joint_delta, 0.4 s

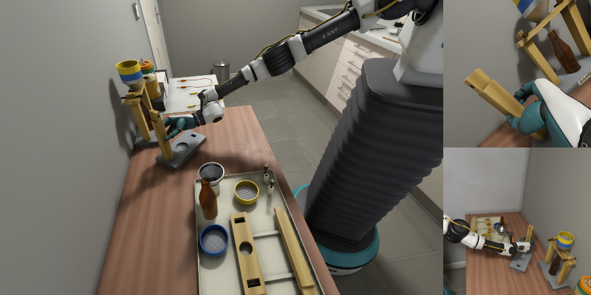R joints 6 57 24 -150 -23 -63, 381 -794 140, 97 -12 -20, -12 -99 1, 26, tips 19 26 124, 24 67 125, 7 67 125, -10 43 55, -22 42 51. Torso joints 434. Base. Camera 816 -357 619, -66 -30 -69, -39 92 -3

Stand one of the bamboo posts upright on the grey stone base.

R494502507511501494485t498522493i499489497m499489496r500500500l500500500 B500500500
